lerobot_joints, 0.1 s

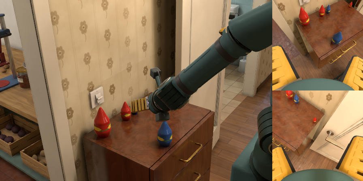R joints 27 -2 -6 123 52 32 52, 472 -374 325, 70 28 -65, 60 -73 33, 87. L joints 24 -8 -2 140 66 30 49, 422 264 302, 66 -43 -62, -62 -77 -13, 87. Torso joints 167. Camera -91 970 800, 56 -69 -45, -79 -61 -4
{"right_j1.pos": 27.5, "right_j2.pos": -2.5, "right_j3.pos": -5.8, "right_j4.pos": 123.1, "right_j5.pos": 52.0, "right_j6.pos": 31.8, "right_j7.pos": 51.8, "right_grip.pos": 100, "left_j1.pos": 24.1, "left_j2.pos": -8.4, "left_j3.pos": -2.2, "left_j4.pos": 140.1, "left_j5.pos": 66.0, "left_j6.pos": 30.1, "left_j7.pos": 49.3, "left_grip.pos": 100, "t1.pos": 167.5}

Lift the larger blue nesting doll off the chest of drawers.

{"right_j1.pos": 27.5, "right_j2.pos": -2.5, "right_j3.pos": -5.8, "right_j4.pos": 123.1, "right_j5.pos": 52.0, "right_j6.pos": 31.8, "right_j7.pos": 51.8, "right_grip.pos": 86, "left_j1.pos": 24.1, "left_j2.pos": -8.4, "left_j3.pos": -2.2, "left_j4.pos": 140.1, "left_j5.pos": 66.0, "left_j6.pos": 30.1, "left_j7.pos": 49.3, "left_grip.pos": 78, "t1.pos": 167.5}
